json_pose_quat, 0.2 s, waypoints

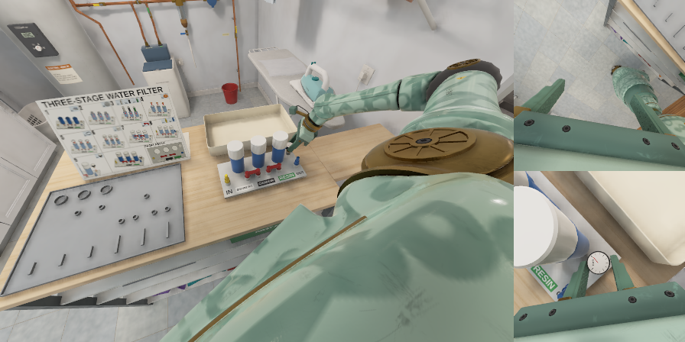R 383 -521 66, 35 22 -91, 55 -83 1, 37. L 317 467 334, 0 0 -100, 0 -100 0, 110. Base. Head -43 52. Camera 98 -51 575, 44 -42 -79, -69 -73 0
{"right": {"position": [0.383, -0.521, 0.066], "rotation": [0.057, -0.935, -0.283, -0.204], "gripper": 0.037}, "left": {"position": [0.317, 0.467, 0.334], "rotation": [0.000, 1.000, 0.000, 0.000], "gripper": 0.110}, "base": [0.000, 0.000, 0.000], "head": [-0.757, 0.914]}

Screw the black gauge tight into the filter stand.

{"right": {"position": [0.383, -0.521, 0.068], "rotation": [0.056, -0.944, -0.250, -0.207], "gripper": 0.040}, "left": {"position": [0.318, 0.466, 0.334]}, "head": [-0.741, 0.915]}
